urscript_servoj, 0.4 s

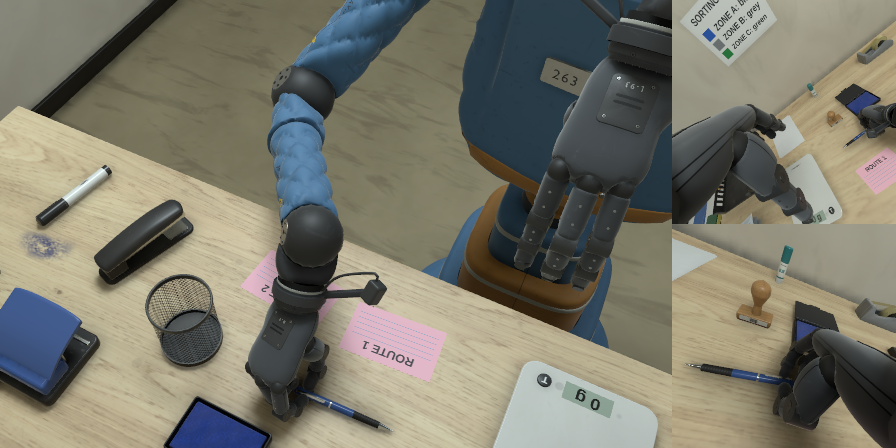R joints 46 29 -41 88 29 -71 55, 623 -199 899, 2 26 -97, 97 -23 -4, 0, tips 18 33 107, 25 54 108, 6 44 72, -13 40 63. L joints 119 14 -81 94 78 -97 78, 498 0 1255, 0 0 -100, -100 0 0, 96, tips 17 13 122, 29 -106 123, 6 -107 125, -18 -107 121. Torso joints 393. Camera 905 -9 1711, -54 -27 -80, -45 89 0
servoj([0.8045, 0.5096, -0.7224, 1.5382, 0.5074, -1.2428, 0.9587]) # right
rq_move(255) # right
set_thumb([0.018, 0.033, 0.107]) # right
set_index([0.025, 0.054, 0.108]) # right
set_middle([0.006, 0.044, 0.072]) # right
set_ring([-0.013, 0.040, 0.063]) # right
servoj([2.0685, 0.2476, -1.4104, 1.6373, 1.3650, -1.6895, 1.3615]) # left
rq_move(0) # left
set_thumb([0.017, 0.013, 0.122]) # left
set_index([0.029, -0.106, 0.123]) # left
set_middle([0.006, -0.107, 0.125]) # left
set_ring([-0.018, -0.107, 0.121]) # left
set_torso([0.393])

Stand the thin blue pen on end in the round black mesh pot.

servoj([0.8821, 0.5435, -0.7214, 1.5918, 0.5678, -1.3389, 0.9497]) # right
set_thumb([0.018, 0.036, 0.107]) # right
set_index([0.025, 0.051, 0.108]) # right
set_middle([0.006, 0.044, 0.067]) # right
set_ring([-0.013, 0.040, 0.059]) # right
servoj([2.0674, 0.2483, -1.4111, 1.6391, 1.3643, -1.6889, 1.3626]) # left
